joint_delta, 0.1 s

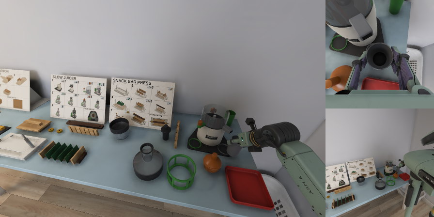R joints 74 77 -76 115 -104 74 12, 775 -88 107, 52 25 -82, 43 -90 0, 56. Torso joints 618. Base. Camera 235 39 605, 73 36 -58, 45 -90 0

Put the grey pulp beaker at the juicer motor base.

R474502494492486495519491 B500500500
